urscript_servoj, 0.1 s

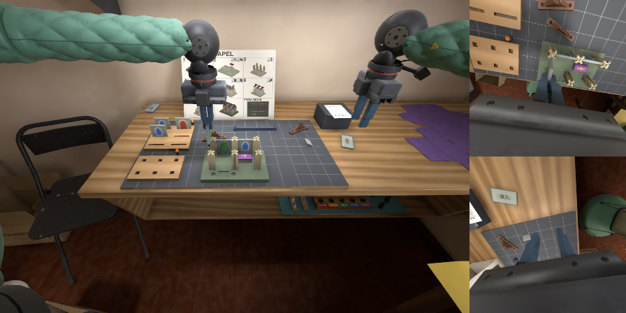R joints 103 51 -90 112 -79 97 -42, 705 -223 182, 1 -1 -100, -97 -23 0, 34. L joints 119 53 -107 125 107 -86 79, 609 204 167, 0 0 -100, 18 -98 0, 5. Torso joints 515. Camera 144 19 463, 74 17 -65, 22 -98 0
servoj([1.8062, 0.8941, -1.5653, 1.9592, -1.3771, 1.6869, -0.7257]) # right
rq_move(177) # right
servoj([2.0693, 0.9316, -1.8598, 2.1837, 1.8665, -1.5000, 1.3837]) # left
rq_move(244) # left
set_torso([0.515])

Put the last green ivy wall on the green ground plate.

servoj([2.0622, 0.9193, -1.8630, 2.1888, 1.8608, -1.4891, 1.4329]) # left
rq_move(255) # left
